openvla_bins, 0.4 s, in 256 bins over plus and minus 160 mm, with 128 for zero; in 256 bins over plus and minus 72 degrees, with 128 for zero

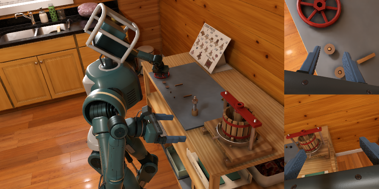R 118 117 901, 95 5 32, 25 52 -82, 110. L 156 -138 1902, 26 44 86, 93 11 -34, 46. Base. Camera 1047, -10 -83 -55

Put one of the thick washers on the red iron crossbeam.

128 128 128 128 128 128 255 134 144 153 128 128 128 108 128 128 128
